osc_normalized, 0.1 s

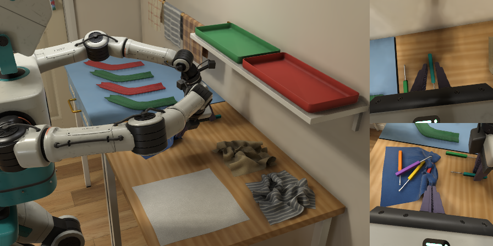R 559 -5 812, 0 60 -80, 100 1 0, 2. L 721 86 799, 42 0 -91, 0 -100 0, 24. Base. Camera 96 -1138 1554, 34 80 -50, 92 -39 0

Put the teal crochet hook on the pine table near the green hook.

[0.000, 0.000, 0.000, 0.000, 0.000, 0.000, 1.00, -0.018, 0.004, 0.018, 0.000, 0.000, 0.000, 0.62, 0.000, 0.000, 0.000]
